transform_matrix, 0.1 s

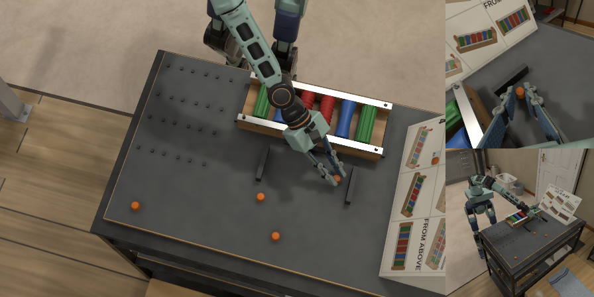R 603 454 52, 29 68 -67, 92 -39 1, 20. Camera 1131 452 1485, -32 -19 -93, -39 92 -6
matrix: 0.253 0.922 0.295 0.603 0.623 -0.388 0.679 0.454 0.740 0.012 -0.672 0.052; gripper: 0.020

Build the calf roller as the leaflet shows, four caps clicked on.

matrix: 0.258 0.918 0.301 0.597 0.621 -0.396 0.677 0.456 0.740 0.012 -0.672 0.076; gripper: 0.009
